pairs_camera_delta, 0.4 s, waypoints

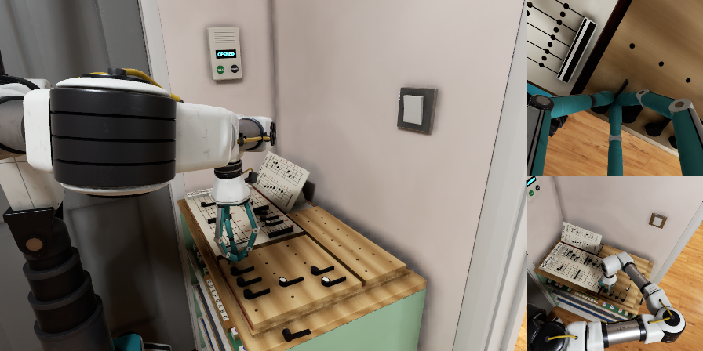R -63 188 731, 5 94 34, 41 28 -86, 0, tips 0 -8 199, 3 4 199, -5 3 199. Base. Camera 1249, -5 -94 -34

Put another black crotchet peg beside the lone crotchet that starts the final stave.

position x=-49 y=-70 z=+129 rotation rx=+0.3 ry=-2.1 rz=-0.8 grip=+13 thumb thumb_x=+0 thumb_y=+15 thumb_z=-5 index index_x=-17 index_y=-12 index_z=-8 middle middle_x=+17 middle_y=-11 middle_z=-9 | base forward=+0 left=+0 turn_left=+0.0
